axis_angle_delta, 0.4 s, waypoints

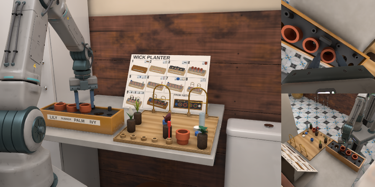R 452 256 98, 1 1 -100, 85 -53 0, 49. Camera -190 -641 427, 72 65 -25, 67 -75 -2

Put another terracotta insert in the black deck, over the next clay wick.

position: 0.0 0.0 -0.8; rotation: -0.27 0.50 -0.82 0.4; gripper: 3.9
